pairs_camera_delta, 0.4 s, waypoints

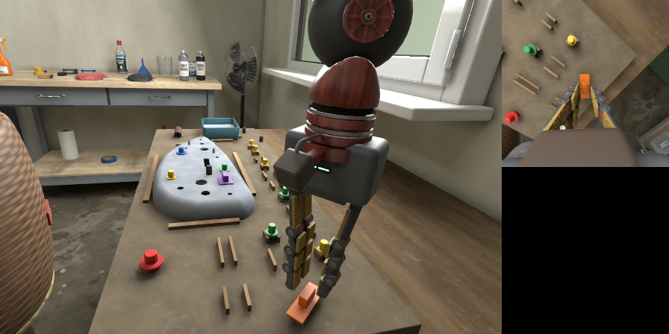R 76 132 343, -5 92 39, 80 27 -53, 23. Base. Camera 326, 5 -92 -39

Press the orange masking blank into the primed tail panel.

position x=-3 y=+22 z=+9 rotation rx=+0.0 ry=-0.1 rz=+0.2 grip=-23
